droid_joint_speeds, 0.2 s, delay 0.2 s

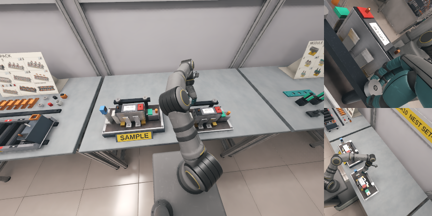R joints 148 -49 121 77 19 107 140, 433 -66 115, -1 2 -100, -98 -19 1, 21, tips 7 22 104, 19 55 105, 4 55 105. Torso joints 518. Base. Head -6 53. Camera 14 152 632, 60 -6 -80, -10 -100 0

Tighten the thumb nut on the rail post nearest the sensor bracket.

[0.00, 0.00, 0.00, 0.00, 0.00, 0.00, 0.00, 0.64, 0.003, -0.018, 0.000, 0.001, 0.020, 0.001, 0.000, 0.017, 0.001, 0.000, 0.000, 0.000, 0.00, 0.00, 0.00]
